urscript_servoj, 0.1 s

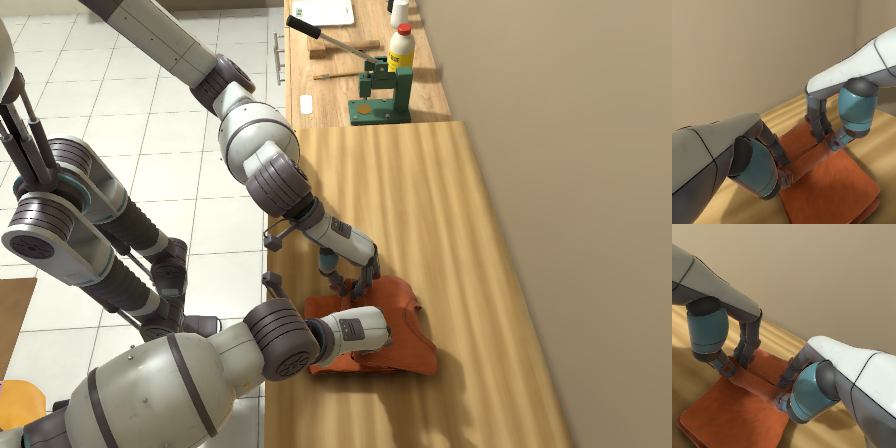R joints 3 60 -12 114 52 -47 23, 545 -369 100, 2 20 -98, 99 14 5, 0, tips 23 50 152, 31 71 154, 6 70 153. L joints 42 5 -67 101 5 -82 68, 539 -266 102, -1 -21 -98, -99 12 -2, 1, tips 22 -50 152, 29 -72 154, 6 -71 153. Torso joints 568. Base. Camera 486 -731 922, 4 60 -80, 100 -7 0
servoj([0.0474, 1.0424, -0.2112, 1.9857, 0.9070, -0.8280, 0.4093]) # right
rq_move(255) # right
set_thumb([0.023, 0.050, 0.152]) # right
set_index([0.031, 0.071, 0.154]) # right
set_middle([0.006, 0.070, 0.153]) # right
servoj([0.7288, 0.0913, -1.1607, 1.7553, 0.0951, -1.4306, 1.1886]) # left
rq_move(252) # left
set_thumb([0.022, -0.050, 0.152]) # left
set_index([0.029, -0.072, 0.154]) # left
set_middle([0.006, -0.071, 0.153]) # left
set_torso([0.568])
set_base([0.000, 0.000, 0.0000])

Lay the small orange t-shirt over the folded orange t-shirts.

servoj([0.0191, 1.0472, -0.2014, 1.9956, 0.8989, -0.8149, 0.4156]) # right
set_thumb([0.025, 0.075, 0.141]) # right
set_index([0.029, 0.052, 0.146]) # right
set_middle([0.006, 0.062, 0.150]) # right
servoj([0.7230, 0.0987, -1.1799, 1.7644, 0.0861, -1.4290, 1.2073]) # left
rq_move(255) # left
set_thumb([0.025, -0.074, 0.141]) # left
set_index([0.029, -0.052, 0.146]) # left
set_middle([0.007, -0.065, 0.150]) # left
